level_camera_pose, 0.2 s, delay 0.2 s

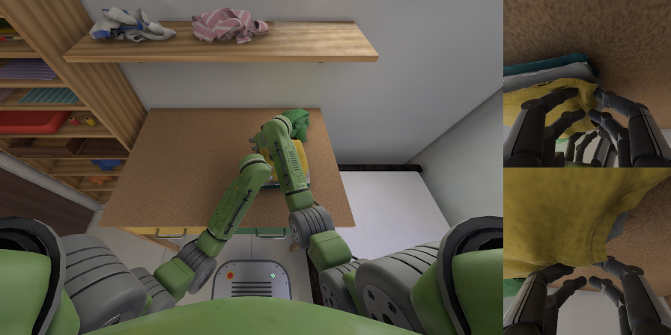R 38 644 543, -18 85 49, -94 0 -34, 7, tips 19 -13 144, 18 10 144, -18 9 143, -18 -8 143. L 35 648 397, 11 85 51, -98 1 20, 20, tips 19 15 144, 18 -21 144, -18 -10 143, -18 10 143. Base. Head 0 57. Camera 1512, 0 84 54, 100 0 0
R510661386482585549406500466007t500500500i500500500m500500500r500500500 L509662349511585551402501520020t500500500i500500500m500500500r500500500 B500500500 E500500

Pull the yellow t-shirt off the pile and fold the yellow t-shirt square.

R510661386482585549406500466025t500493502i500511502m500511503r500488503 L508663349510585551402500520011t500498501i500506501m500500501r500500501
